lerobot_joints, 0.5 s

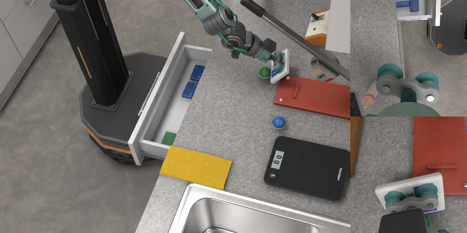R joints 110 -6 -18 75 -23 15 -1, 775 -244 69, 74 16 -65, 23 -97 3, 0. L joints 141 -6 51 93 37 -48 88, 485 -43 253, -1 -4 -100, -95 31 -1, 40. Torso joints 751. Camera 1029 -1354 1407, -31 50 -81, 93 34 -14
{"right_j1.pos": 109.9, "right_j2.pos": -6.1, "right_j3.pos": -18.2, "right_j4.pos": 74.5, "right_j5.pos": -22.6, "right_j6.pos": 15.3, "right_j7.pos": -1.2, "right_grip.pos": 0, "left_j1.pos": 140.7, "left_j2.pos": -6.3, "left_j3.pos": 50.9, "left_j4.pos": 92.9, "left_j5.pos": 37.3, "left_j6.pos": -47.9, "left_j7.pos": 87.5, "left_grip.pos": 100, "t1.pos": 751.4}

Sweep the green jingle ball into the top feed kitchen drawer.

{"right_j1.pos": 112.9, "right_j2.pos": -7.3, "right_j3.pos": -22.6, "right_j4.pos": 84.0, "right_j5.pos": -30.1, "right_j6.pos": 12.9, "right_j7.pos": -7.1, "right_grip.pos": 0, "left_j1.pos": 140.6, "left_j2.pos": -6.2, "left_j3.pos": 50.9, "left_j4.pos": 93.1, "left_j5.pos": 37.2, "left_j6.pos": -47.7, "left_j7.pos": 87.6, "left_grip.pos": 100, "t1.pos": 752.8}
